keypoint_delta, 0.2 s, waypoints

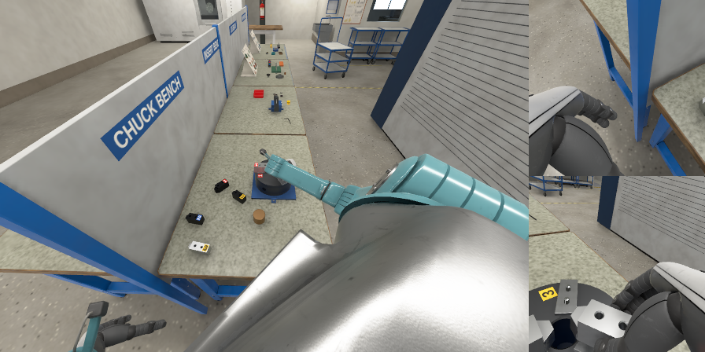R 82 593 593, -24 88 42, 88 1 48, 27, tips 15 26 124, 21 67 125, 4 68 125. L -276 514 30, 41 84 36, 91 -42 -6, 96, tips 15 12 123, 21 -106 124, 4 -106 125. Base. Head -45 47. Camera 743, 0 73 69, 100 0 0

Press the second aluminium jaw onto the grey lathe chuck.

R500504499513501507487500493t502518495i499487496m501494498 L500500500 B500500500 E501500
